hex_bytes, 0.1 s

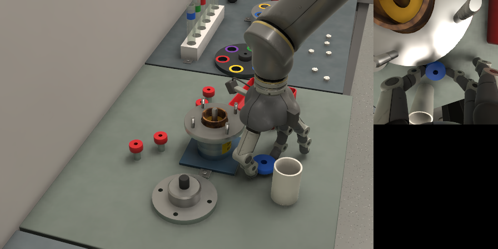R 141 682 772, 0 100 0, 75 0 67, 46, tips 0 -36 176, 30 95 176, 0 33 178, -30 94 176. Camera 711, -1 61 79, 100 2 0

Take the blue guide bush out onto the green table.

8037FA8167FC7F5806CBA800800800800800800800800800800800800
